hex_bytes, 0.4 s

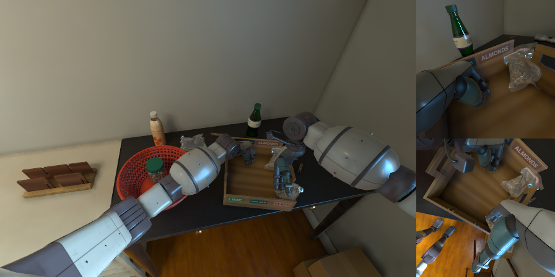R 285 637 390, -5 64 -77, 11 77 63, 119, tips 21 -14 152, 30 130 154, 6 133 154. L 211 754 614, 35 93 -11, -31 1 -95, 0, tips 23 -60 150, 32 -69 155, 7 -50 146. Base. Head 12 44. Camera 1528, 0 69 72, 100 0 0

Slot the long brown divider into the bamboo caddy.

8117817DD85D8027ED10F8008008008008008008007F3806800800800800800800FFF800800800800800800800800800800800800800800
